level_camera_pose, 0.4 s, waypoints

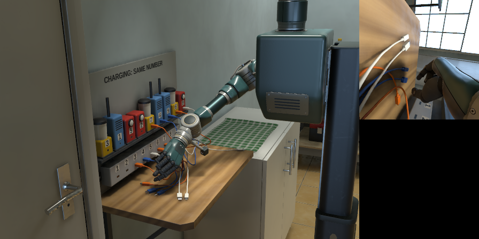R -97 570 1212, -76 64 -10, 13 0 -99, 12, tips 15 28 124, 15 66 126, 6 44 74, -10 40 66, -21 39 60. Base. Camera 625, -1 29 96, 100 3 0
R476642553424564490513500401012t500500500i500500500m500500500r500500500l500500500 B500500500

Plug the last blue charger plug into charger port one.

R474645551424564488516500401012l500500499
